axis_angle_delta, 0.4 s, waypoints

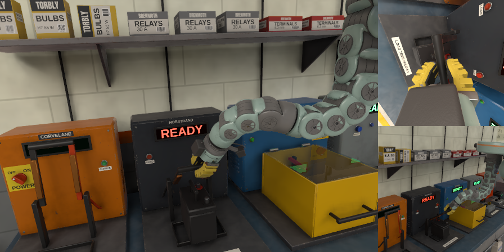R 431 358 272, 51 35 -79, 83 3 55, 16. Camera -189 500 562, 95 -18 -24, -20 -98 -6

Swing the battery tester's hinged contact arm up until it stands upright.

position: 6.9 0.3 4.8; rotation: -0.31 -0.92 -0.23 1.0; gripper: 0.0
